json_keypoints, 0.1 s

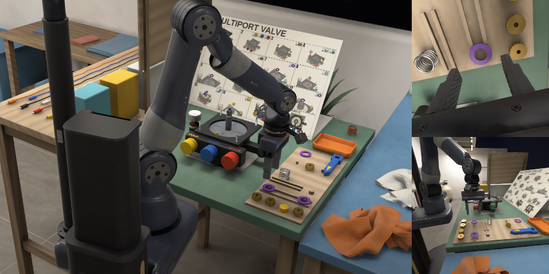R 306 -265 81, 0 0 -100, -99 16 0, 54. Base. Camera -966 -470 870, 84 27 -48, 32 -95 4
{"arm": {"points": [306.6, -265.6, 200.9, 342.9, -271.3, 80.8, 269.5, -259.5, 81.1]}, "base": [0.0, 0.0, 0.000]}

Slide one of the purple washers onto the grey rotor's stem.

{"arm": {"points": [305.7, -264.7, 188.7, 340.8, -271.3, 68.9, 271.8, -257.7, 68.5]}, "base": [-0.1, 0.1, 0.000]}
